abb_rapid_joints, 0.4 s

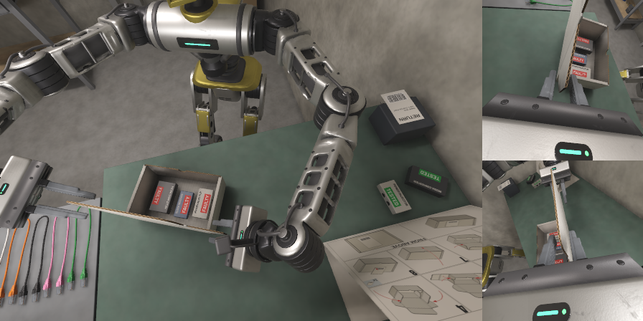R joints 103 21 -82 37 -40 89 -65, 590 -82 265, -3 82 -57, 100 1 -5, 26. L joints 95 33 -89 50 -42 83 -73, 584 153 147, -2 -74 -67, -100 -1 4, 26. Torso joints 353. Base. Camera 612 254 641, -38 -15 -91, -19 98 -8
T_ROB_R: MoveAbsJ [102.7,21.2,-82.2,37.2,-39.9,88.7,-65.0], vmax, fine, tool0;
T_ROB_R: g_MoveTo 26.1;
T_ROB_L: MoveAbsJ [95.1,33.5,-89.5,49.9,-42.4,82.7,-73.0], vmax, fine, tool0;
T_ROB_L: g_MoveTo 25.8;
Set_torso [352.8];
Set_base [0.0,0.0,0.0];

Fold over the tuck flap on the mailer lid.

T_ROB_R: MoveAbsJ [102.8,21.4,-82.2,37.5,-40.0,88.5,-65.1], vmax, fine, tool0;
T_ROB_R: g_MoveTo 0.1;
T_ROB_L: g_MoveTo 0.0;
Set_base [-0.1,0.0,0.0];
